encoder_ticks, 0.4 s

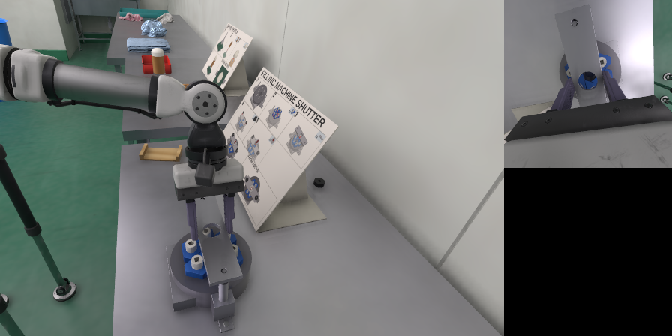R joints 71 100 -103 68 -92 80 83, 746 -453 118, 2 -28 -96, -100 -8 0, 52. Torso joints 686. Base. Camera 696 -819 503, 25 79 -56, 97 -24 8
2857,3187,880,2824,1000,2958,2989,52,686,0,0,2048

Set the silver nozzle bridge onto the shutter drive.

2858,3176,869,2833,987,2942,3002,42,686,0,0,2048
